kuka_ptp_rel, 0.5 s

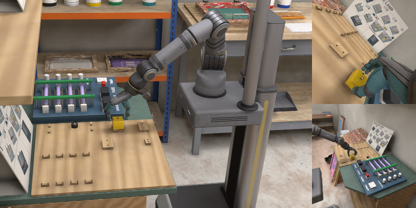R joints -78 35 -53 107 16 19 24, 492 234 63, 0 0 -100, 100 0 0, 50, tips 13 8 104, 17 71 105, 3 71 105. Torso joints 524. Base. Camera 682 1840 969, -18 -87 -46, -98 18 5

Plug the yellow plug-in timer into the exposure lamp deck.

PTP_REL {A1 0.37, A2 0.32, A3 0.51, A4 0.22, A5 0.22, A6 -0.62, A7 -0.05}
GRIP(50.5)
